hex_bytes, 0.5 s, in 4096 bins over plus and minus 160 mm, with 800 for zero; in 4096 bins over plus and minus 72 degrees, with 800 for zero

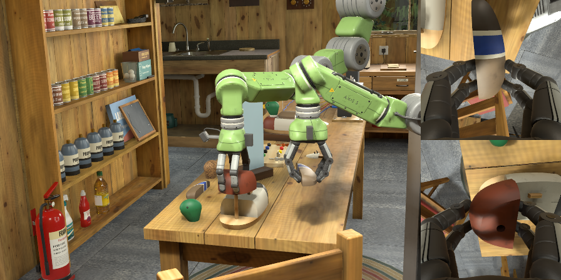R 43 456 1407, -1 100 -1, 34 1 94, 54, tips 19 -35 146, 18 36 146, -18 35 146, -18 -35 146. L 228 425 1352, 0 100 0, 100 0 -7, 35, tips 19 26 146, 18 -25 146, -18 -24 145, -18 25 146. Base. Camera 1375, -1 23 97, 100 4 0

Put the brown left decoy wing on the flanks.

7FA8089617FC7F97FCAF08008008008008008008008008008008008008038067FC800800800D79800800800800800800800800800800800800800800800
